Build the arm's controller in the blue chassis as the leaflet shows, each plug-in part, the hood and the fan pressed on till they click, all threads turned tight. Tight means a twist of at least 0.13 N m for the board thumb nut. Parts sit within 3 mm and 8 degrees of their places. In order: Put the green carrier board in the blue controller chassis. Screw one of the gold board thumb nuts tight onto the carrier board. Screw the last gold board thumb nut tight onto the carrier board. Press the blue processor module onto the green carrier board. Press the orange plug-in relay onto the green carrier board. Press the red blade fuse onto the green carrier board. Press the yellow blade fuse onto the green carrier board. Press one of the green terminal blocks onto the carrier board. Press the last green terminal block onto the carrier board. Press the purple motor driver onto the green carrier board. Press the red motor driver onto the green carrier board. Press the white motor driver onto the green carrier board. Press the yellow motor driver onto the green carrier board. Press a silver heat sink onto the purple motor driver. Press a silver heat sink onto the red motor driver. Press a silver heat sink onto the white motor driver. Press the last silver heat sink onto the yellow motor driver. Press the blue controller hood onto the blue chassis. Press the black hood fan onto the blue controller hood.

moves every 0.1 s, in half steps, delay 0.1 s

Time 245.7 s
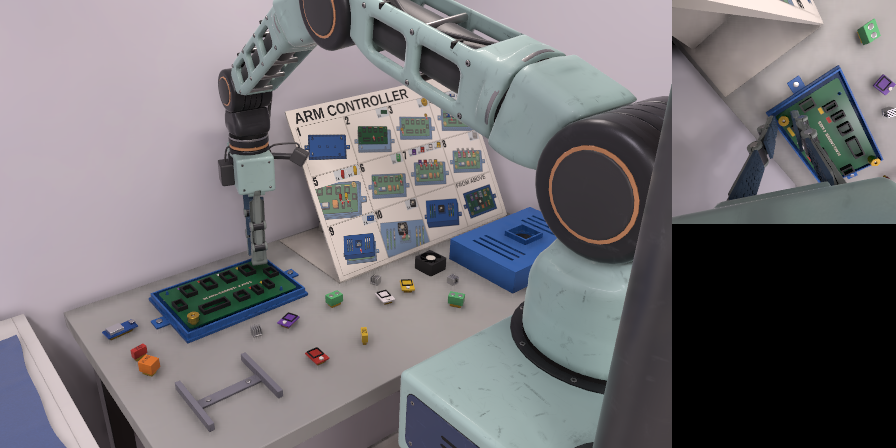C527 R465641502500600499537499407027e505529436

R503500499500406500500e524498515
R502500501500404500500
R502500501500404500500
R500502500500404500500
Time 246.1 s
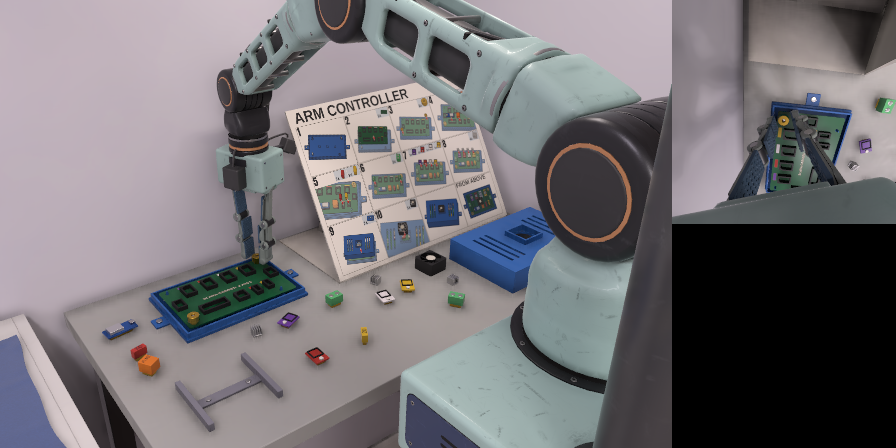C527 R465641502500600499593499463027e510529439

R500500500500404500500
R500500500500404500500
R500500500499404502500
R500502500499402502500
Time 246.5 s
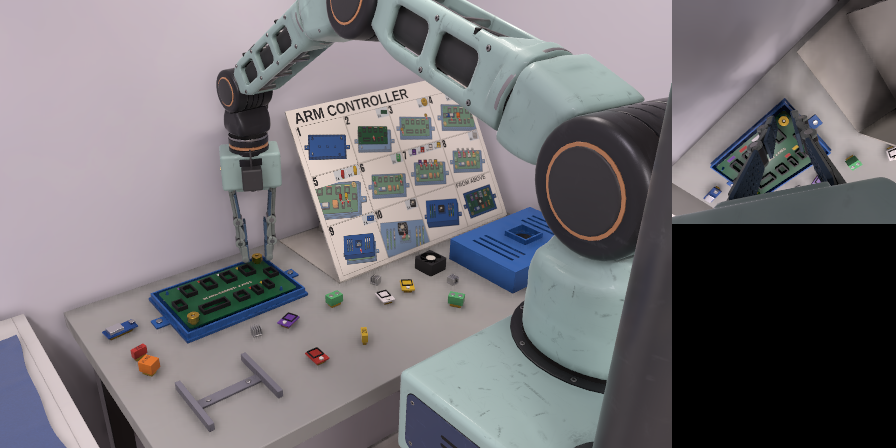C527 R465641502500600499594500534027e513529441

R502500501500404500500
R501500498500404500500
R500500500500410500500
R500500500500444500500
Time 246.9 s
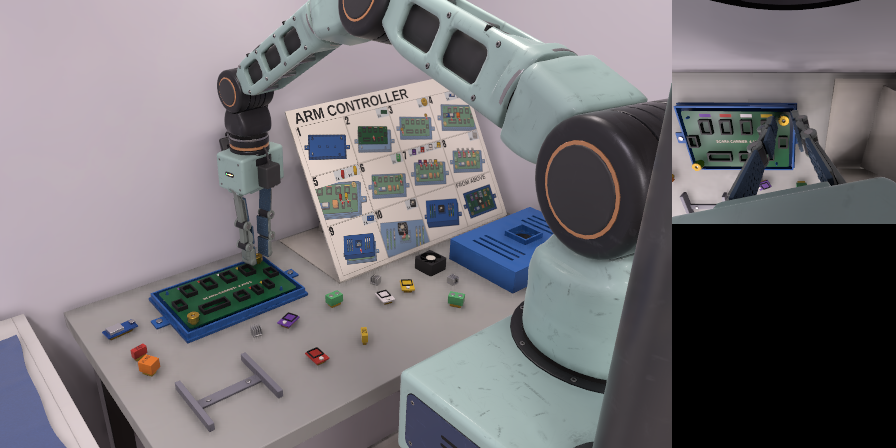C527 R465641501500600499548501588026e516530443

R500500500500480500500
hold
R500500500500502500473
hold
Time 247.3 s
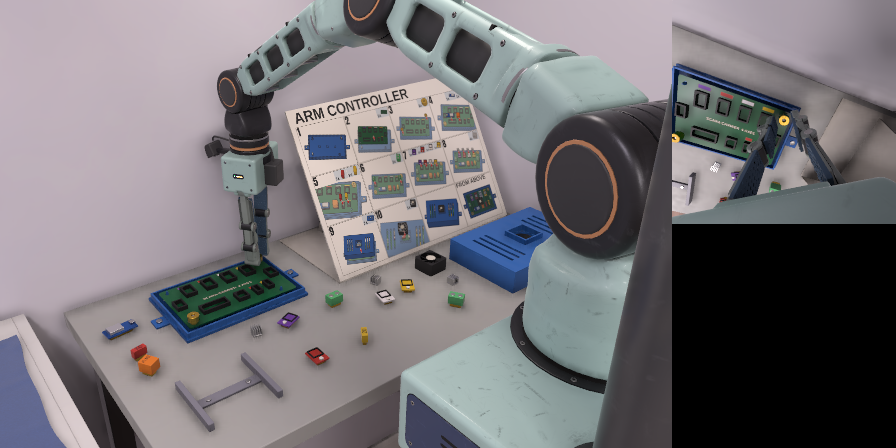C527 R465641501500600499532501595027e517531444

hold
hold
hold
hold
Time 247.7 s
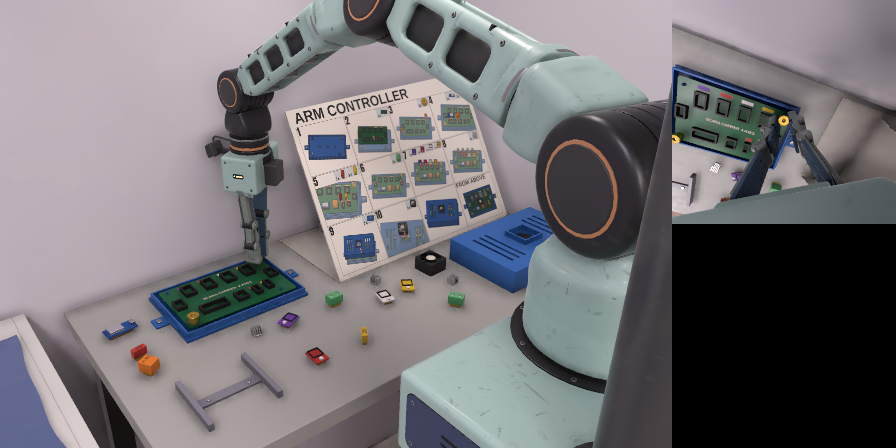C527 R465641502500600499533501594017e517531443

R500500500500506500500
R500500500500538500500
R500500500500574500500
R498500499500590500500
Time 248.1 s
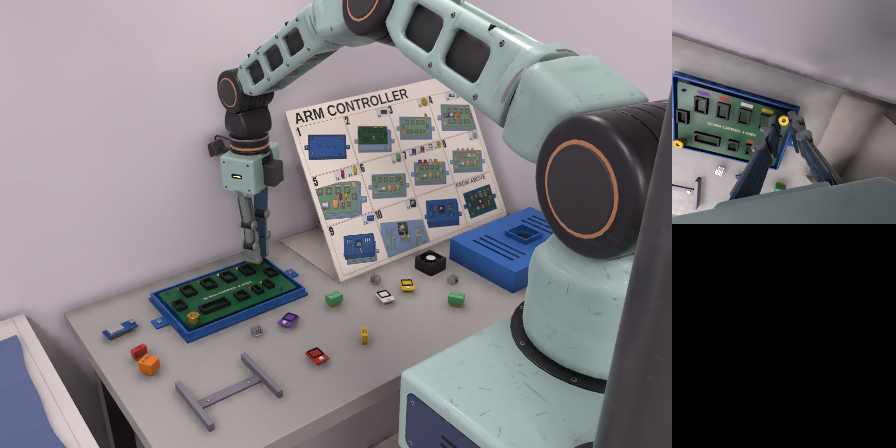C527 R465641501500600499551501586016e515530443

R498500499500594500500
R499500502500596500500
R499498502500594500500e489498495
R499498502500594500500
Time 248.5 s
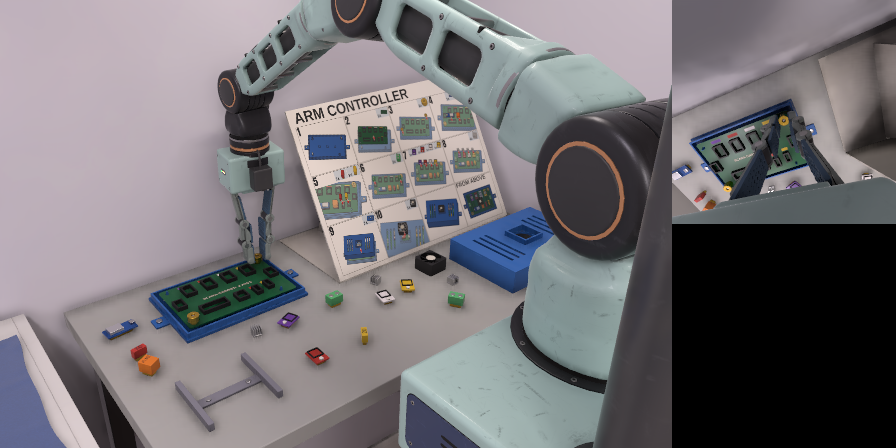C527 R465641501500600499595501532016e512529441

R499498502500596500500
R499498502500594500500
R500498500500588500500
R500498500501570498500
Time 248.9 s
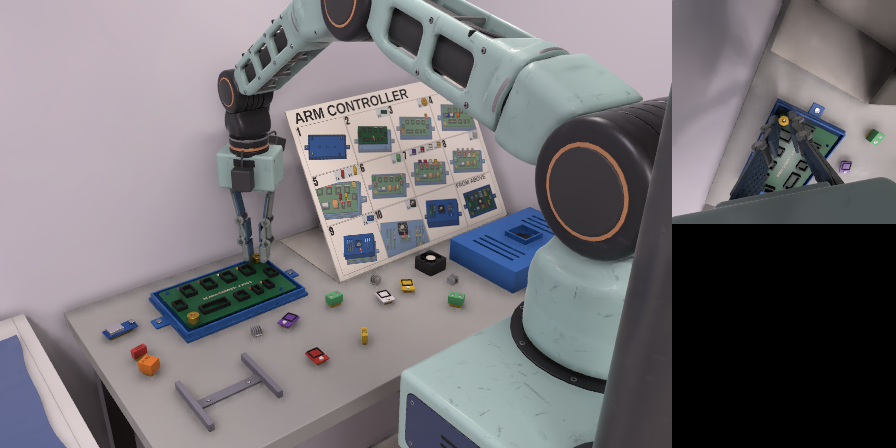C527 R465641501499600499593500462016e509528439

R500498500501546498510
R500498500500524500509
hold
hold
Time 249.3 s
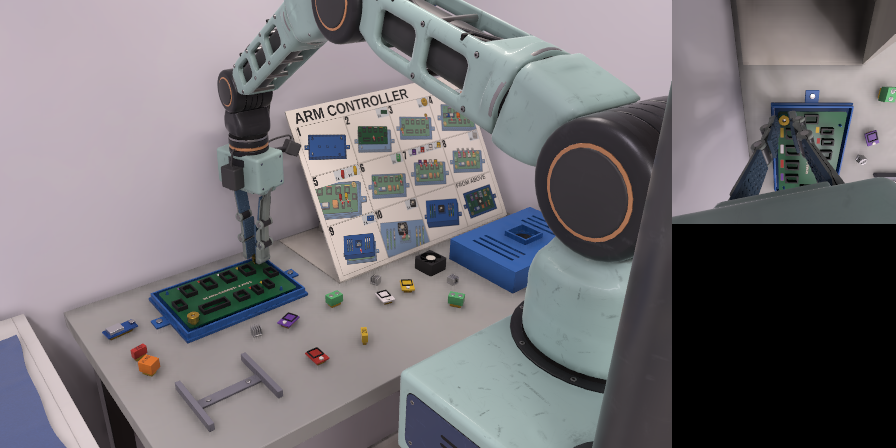C527 R465641502499600499577500436026e508528438

R500502500501496498500
R500502500500488500500
R500500500500472500500
R503500499500440500500
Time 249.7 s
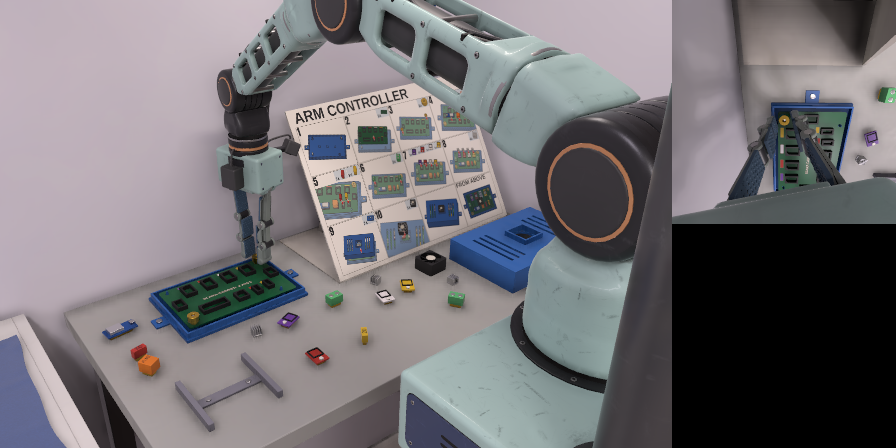C527 R465641502500600499581500442026e508528438

R501500498500412500500
R502500501500400500500
R500500500500396500500
R500500500500396500500
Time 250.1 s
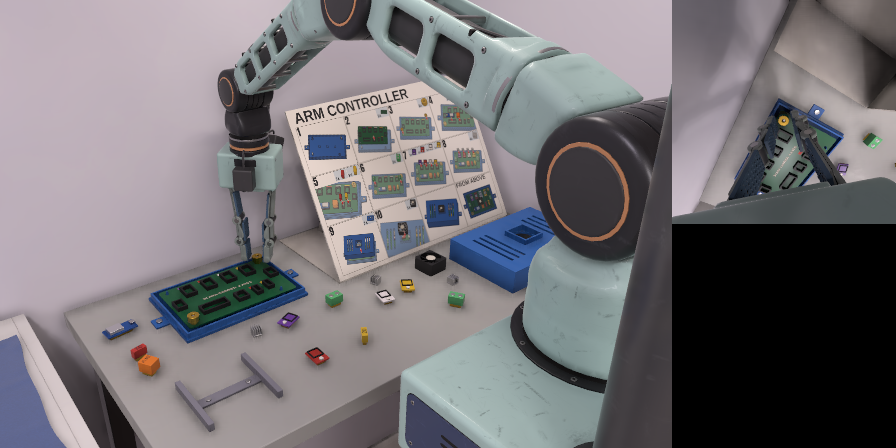C527 R465641502500600499600500504026e512529440

R500502500500406500500
R500502500500442500500
R500500500500478500500
hold
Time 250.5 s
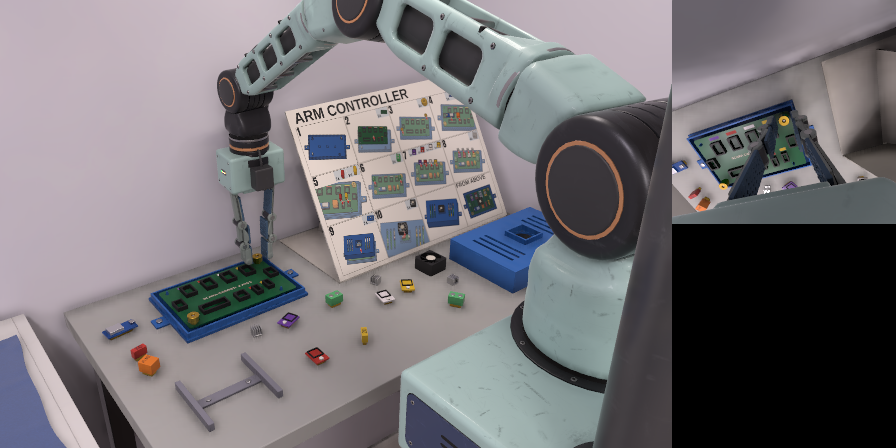C527 R465641502500600499583501556026e514529442

R500500500500500500474
hold
hold
hold
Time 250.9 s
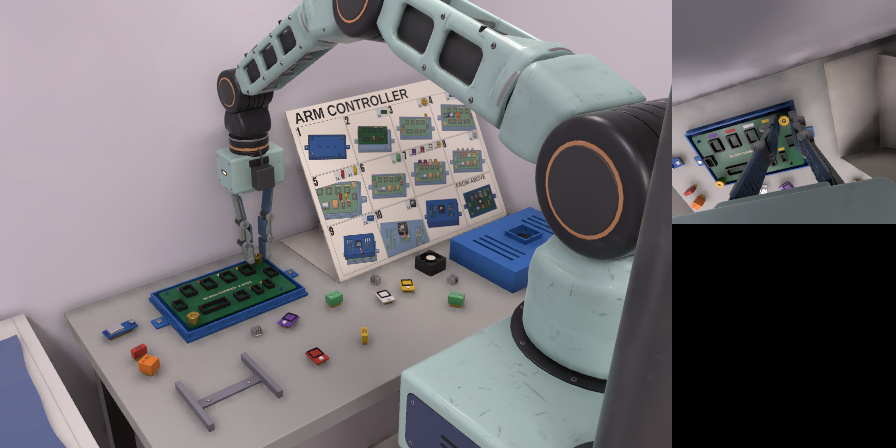C527 R465641502500600499583501556017e513529442

hold
hold
R500500500500508500500
R500500500500542500500
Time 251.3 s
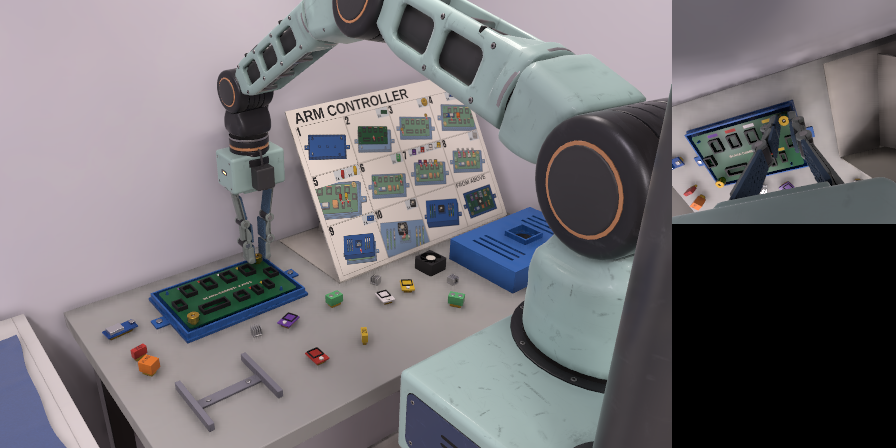C527 R465641502500600499583501556016e513529442

R500500500500580500500
R500500500500598500500e490498493
R500500500500602500500
R500500500500600500500
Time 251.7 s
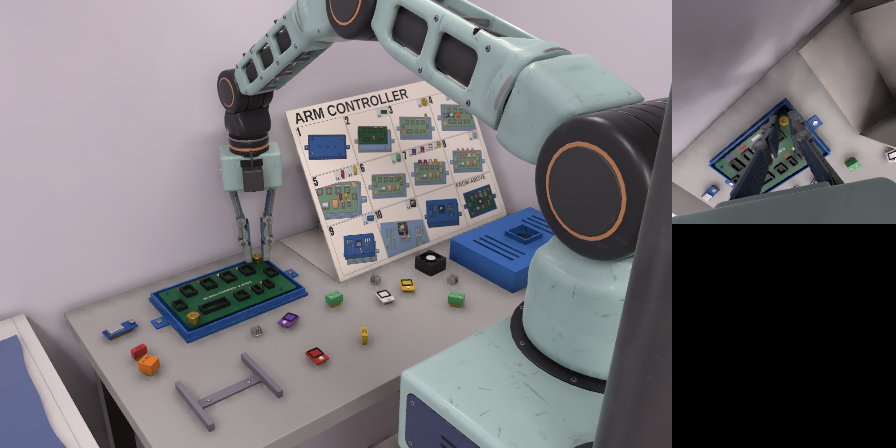C527 R465641501500600499600500500016e511529440

R500500500500598500500
R500498500500576500500
R500498500500550500500
R500498500500524500500
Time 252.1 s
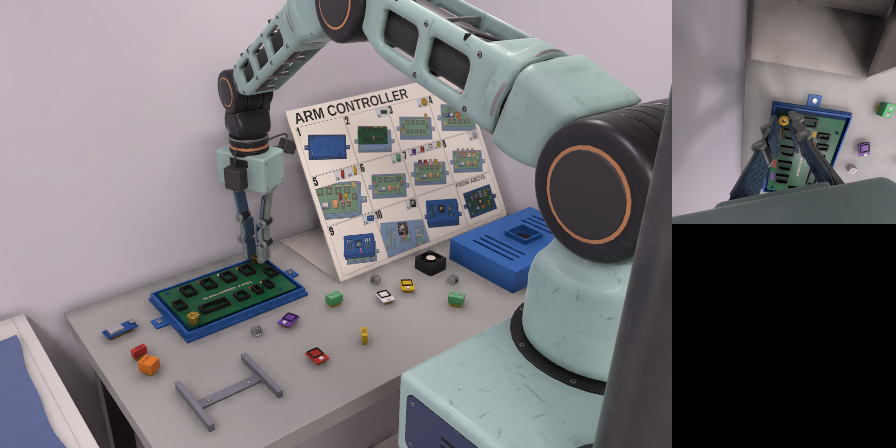C527 R465641501500600499584500445017e508528438

hold
hold
R500498500498538499500
R500498500498572499500
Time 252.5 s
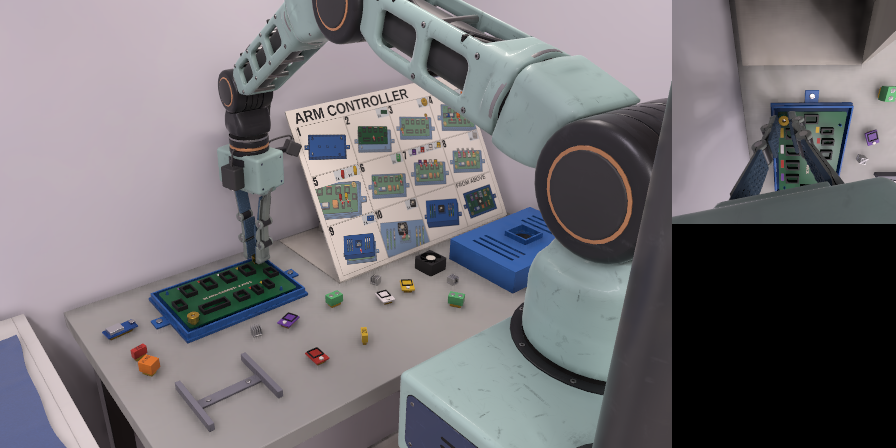C527 R465641502500600499575500434016e507529438

R500500500500554500500
hold
hold
hold
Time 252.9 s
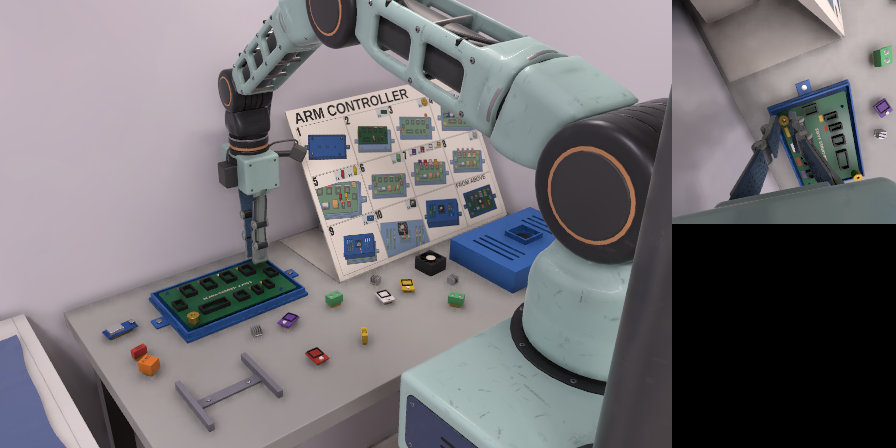C527 R465641502500600499552499414016e506529437

hold
hold
R502500501500502500500
R502502501
hold
hold
R500502500501502498510
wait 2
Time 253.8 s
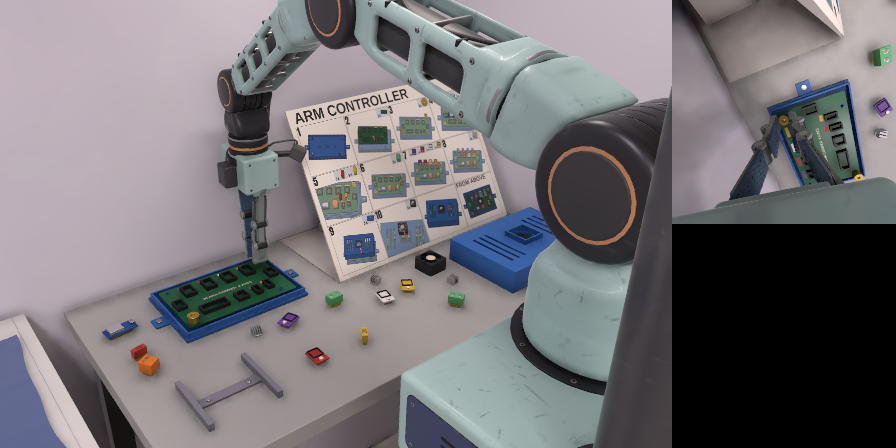C527 R465641502500600499551499414023e506529437

R500500500
hold
hold
R495478496
R486460487500498500508
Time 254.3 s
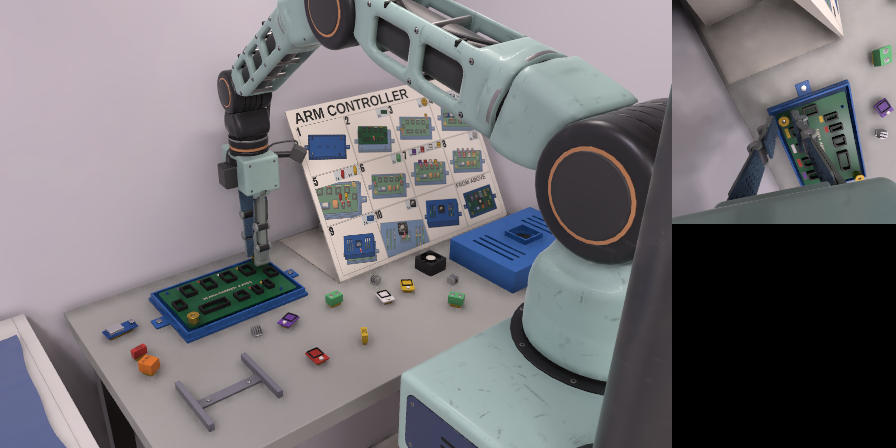C527 R465641501500600499551499414026e506528436

R458464461500494500500
R433484434500492500500
R417494422500490500500
R414496419500490500500
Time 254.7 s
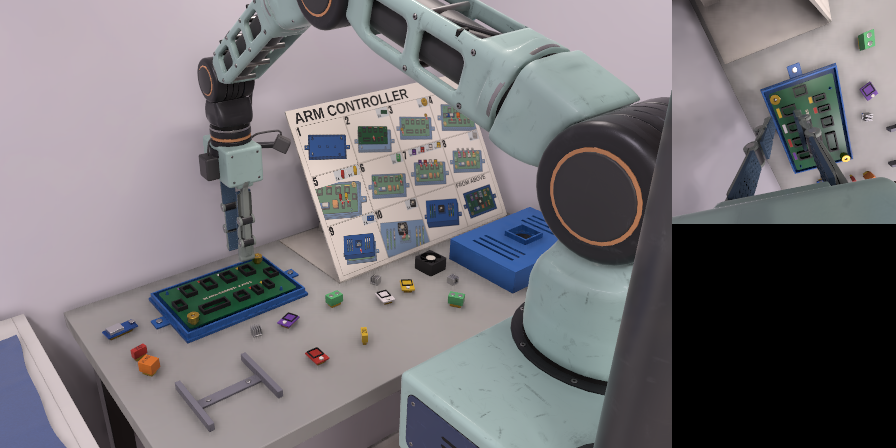C527 R455635491500600499555500416034e500521429

R414500419500490500500
R414502419500490500500
R413500416500488500500
R414500419500488500500
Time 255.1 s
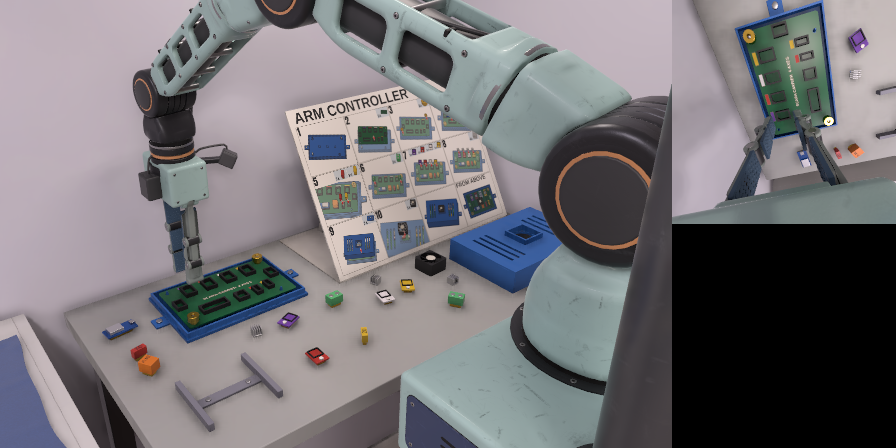C527 R436635473500600500561500421034e490521419

R420500424500490500500e468512465
R433504436500492500500
R452512456
R472522474499498502500
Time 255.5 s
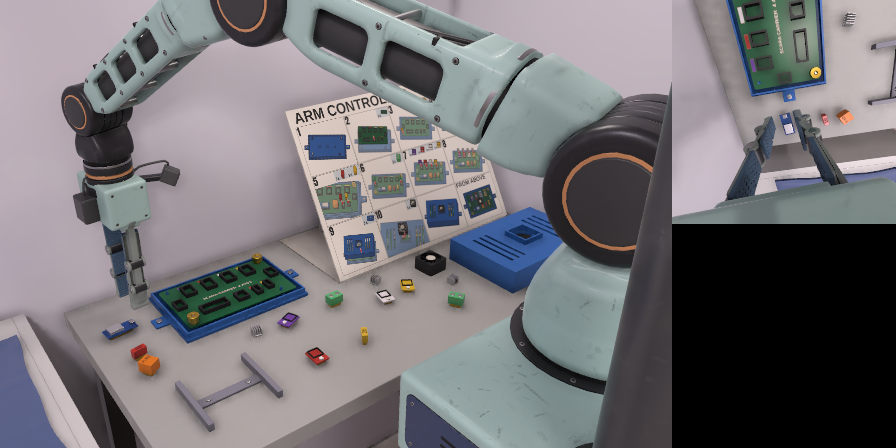C527 R420635458501600500567500425034e483525413

R490520489499498502500
R497512497
R500506500
R499504502
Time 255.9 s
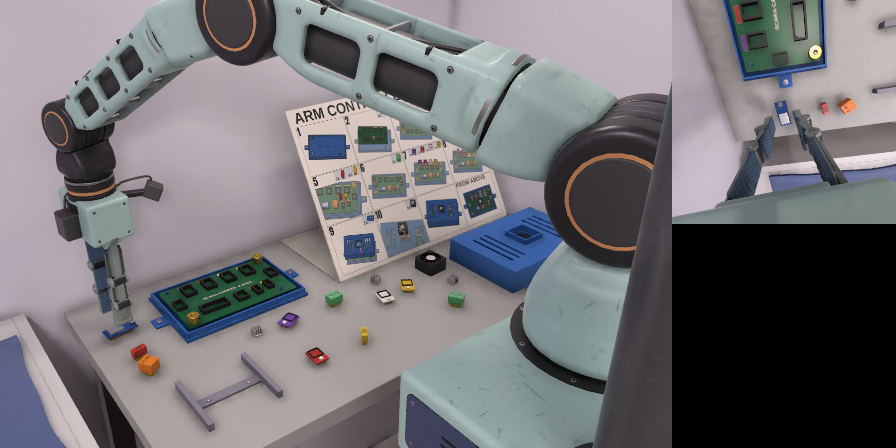C527 R418639455500600500567500426035e482527412

hold
hold
hold
R501514503
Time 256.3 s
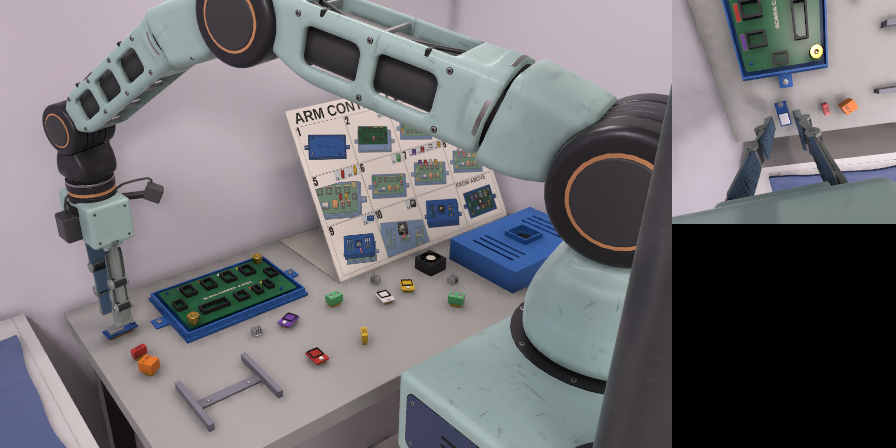C527 R418639456500600500567500426034e482527412

R502530505500502500500
R502534505
R502524501
R500512500
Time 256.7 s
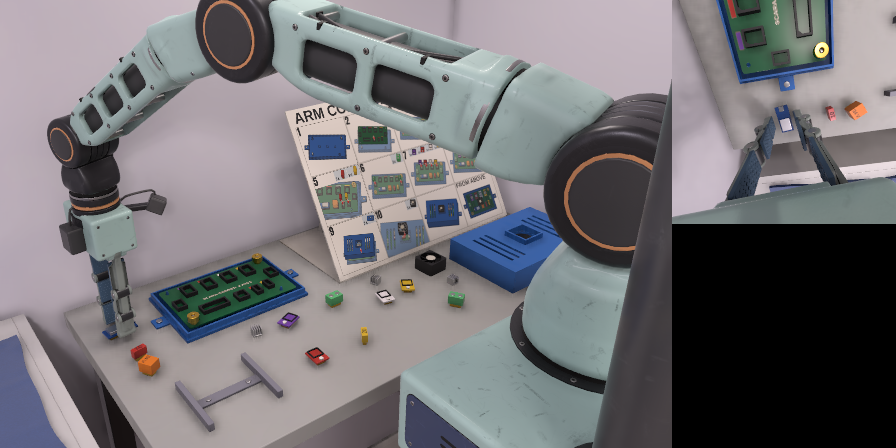C527 R418645456500600500567500425034e481532413

R500504500
hold
R500500500500500500465
hold
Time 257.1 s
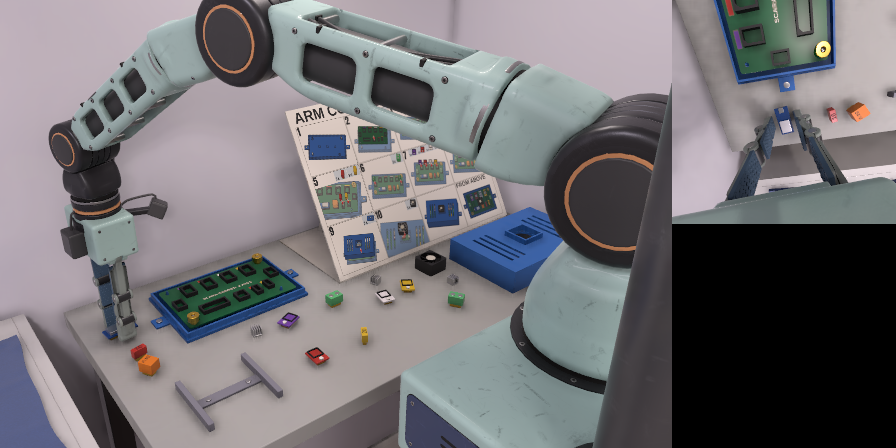C527 R418646456500600500567500425032e481532413

hold
hold
hold
hold
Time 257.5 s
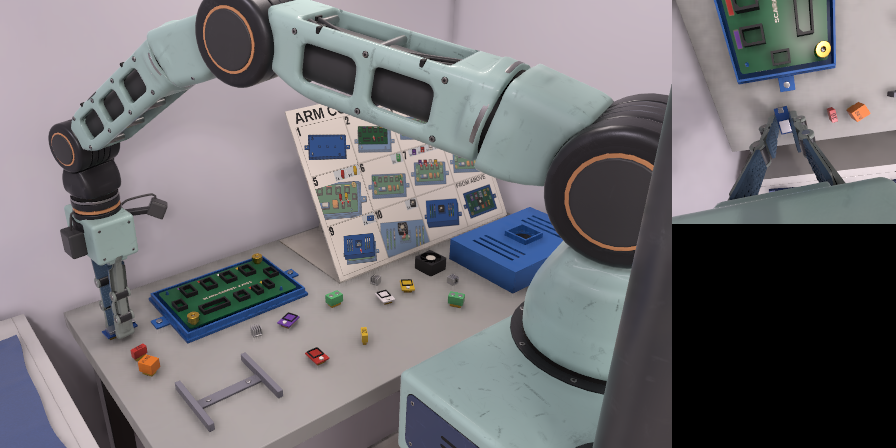C527 R418646456500600500567500425021e481532413

hold
hold
R500478500
R503454499500496500500
R510442502500478500500
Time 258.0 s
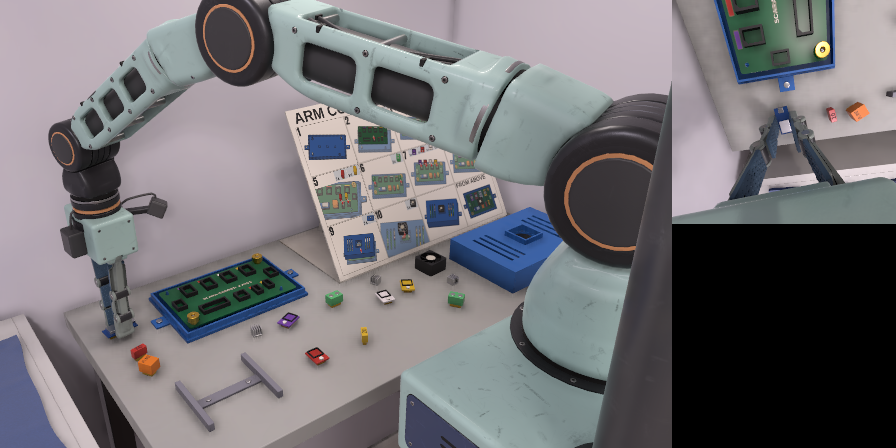C527 R418643456500600500567500426021e482528413

R519448507501456498500
R525468507501436498500
R530490507500424500500
R533500511500420500500
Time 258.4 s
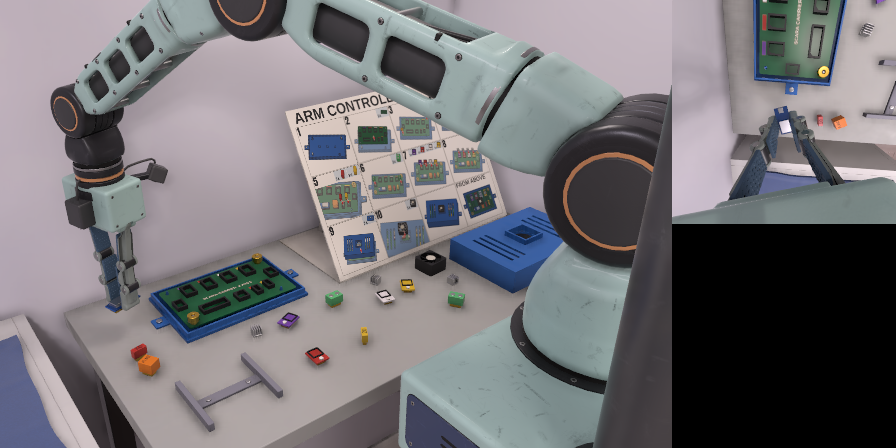C527 R421634457500600501586501449021e486521414

R532500512501418498500
R531500510501418498500
R533502511499418497500
R534500511499418497500
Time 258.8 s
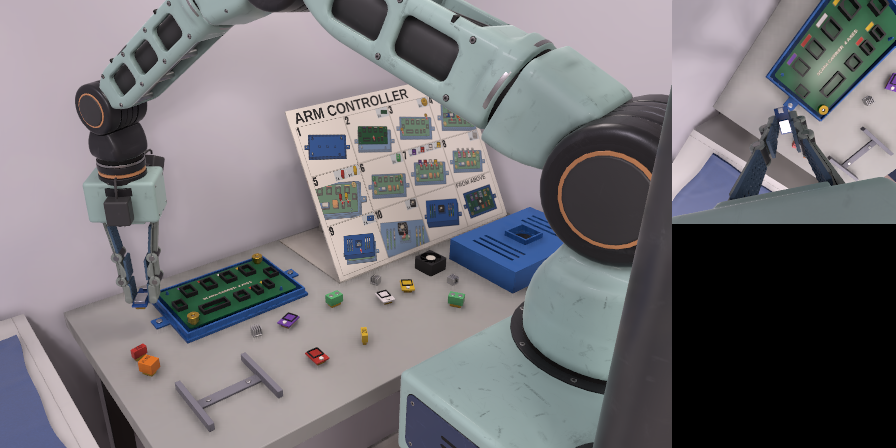C527 R429634460499600501599500516021e493516420

R533500511500418500500
R531500510500418500500e539490531
R531500510500418500500
R533502511501416498500
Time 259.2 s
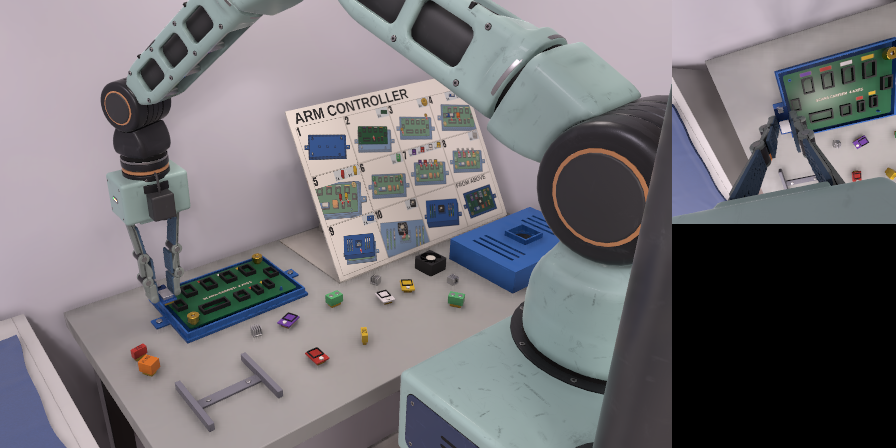C527 R436634462499600500570501571021e501514427

R533500511500418500500
R533500509498418499500
R533500511498416499500
R531502510501416498500
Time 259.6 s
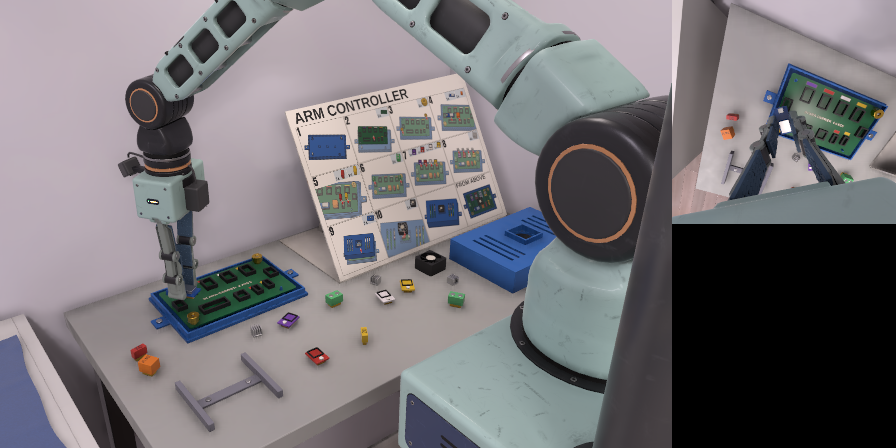C527 R443634464499600499515501599021e509513432

R532500508501420498500
R529500509500428500500
R525502507498436499500
R519514507498454499500
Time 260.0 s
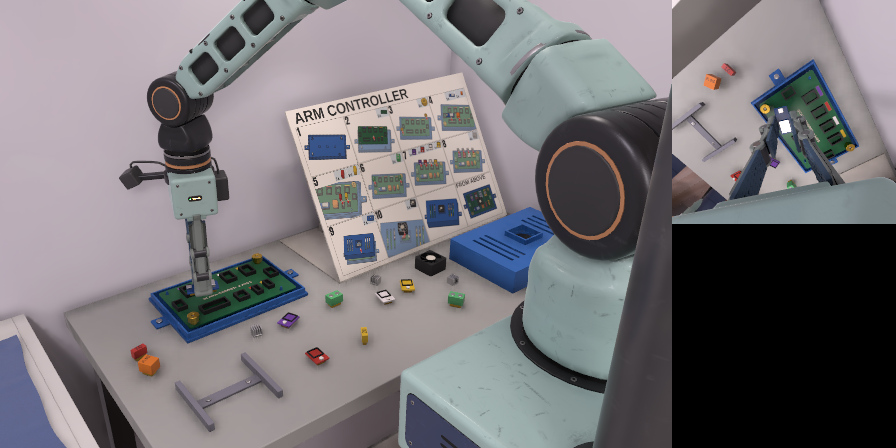C527 R450634466500600499458501591021e515513436

R509524504500474500500e511518514
R502522501502488501500e505516509
R502512501
R502504501
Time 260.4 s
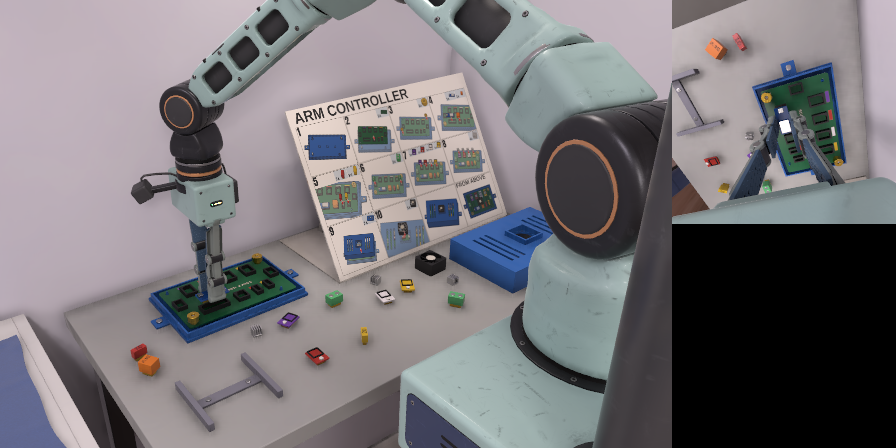C527 R451638467500600499442501582021e517516438

R502502501500500500500
hold
hold
hold
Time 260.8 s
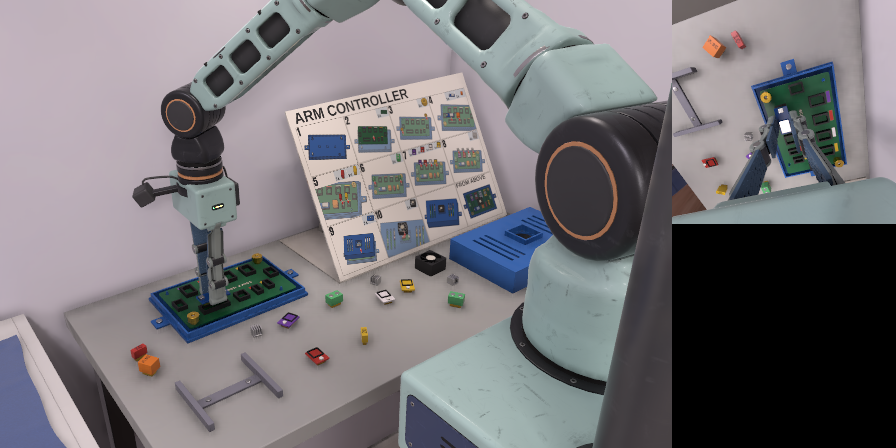C527 R452638467500600499442501582021e517516438

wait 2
R500504500501498498500
R501506498
R499508497499500497500
R500508500
R500512500
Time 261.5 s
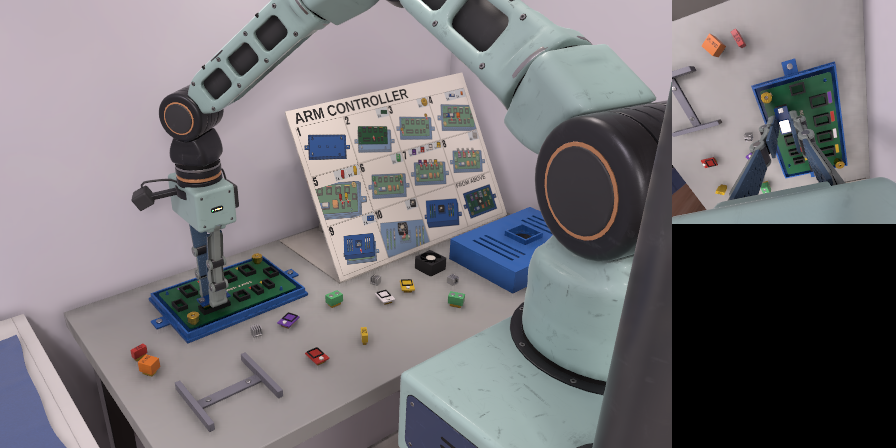C527 R452639467501600499442502581021e516518438

R500514500
R500518500
R500526500
R500528500
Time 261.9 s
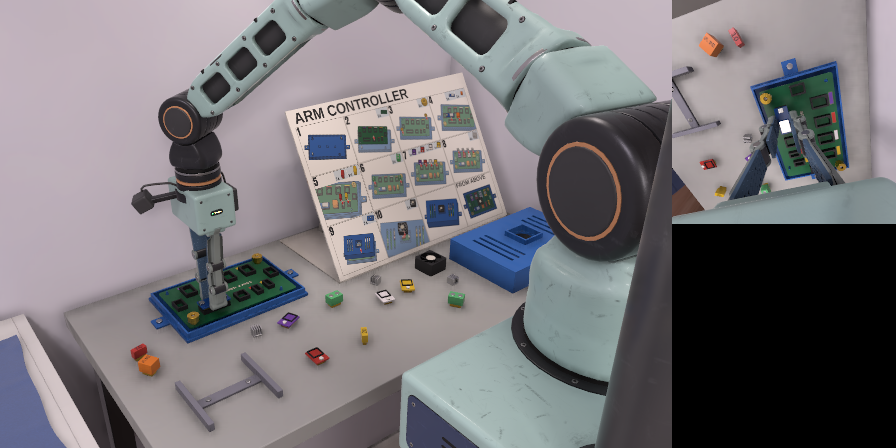C527 R452641467501600499442502581021e515519439

R500528500
hold
hold
R500516500
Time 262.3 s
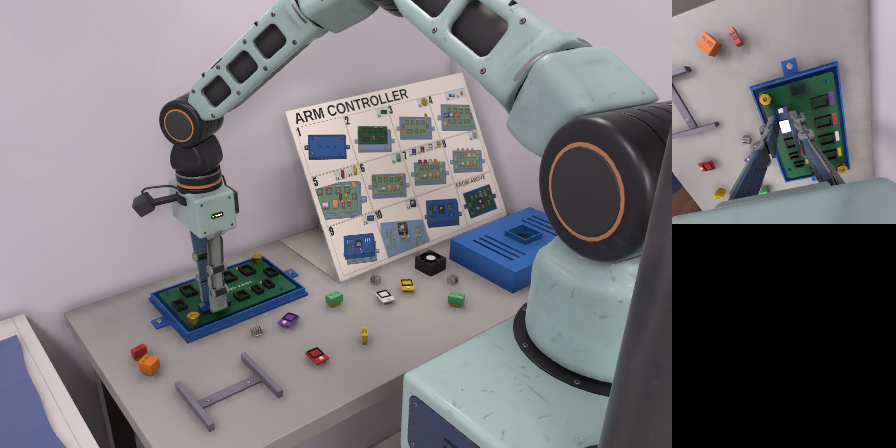C527 R452642467501600499442501581021e515520439

R500506500
R500500500
R500496500
hold
